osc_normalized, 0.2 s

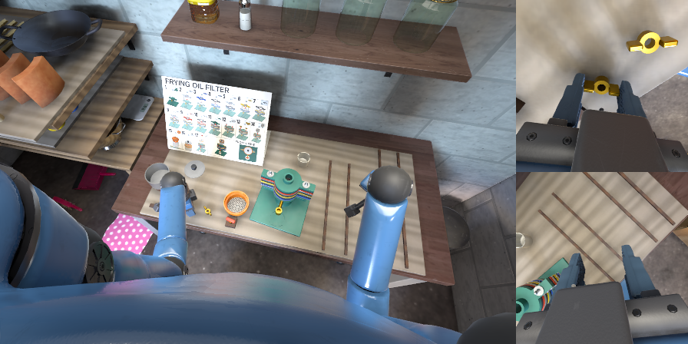R 438 -263 1111, 37 -29 -88, -62 -79 0, 50. L 396 354 805, 0 1 -100, -82 -57 -1, 45. Base. Camera 95 13 1734, 48 10 -87, 19 -98 0

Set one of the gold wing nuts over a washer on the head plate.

[0.000, 0.000, 0.000, 0.000, 0.000, 0.000, -0.07, 0.001, 0.000, 0.006, 0.000, 0.000, 0.000, 0.26, 0.000, 0.000, 0.000]
